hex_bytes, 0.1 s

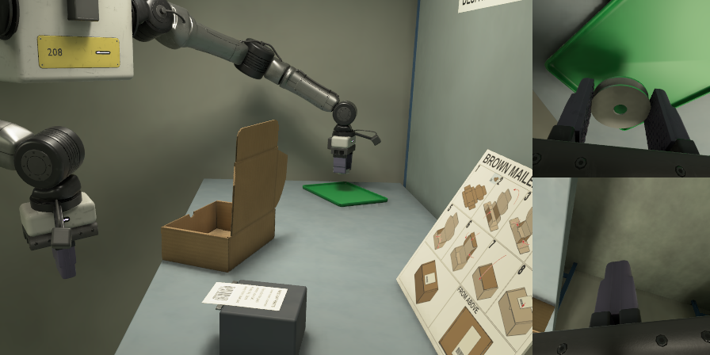R -295 321 790, 1 99 14, -84 9 -53, 0. L 250 355 1737, 1 100 1, -41 1 -91, 52. Base. Camera 1253, 0 22 98, 100 -2 0

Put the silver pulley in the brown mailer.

800800800800800800FFF7BE9147E18008008008E6800800800
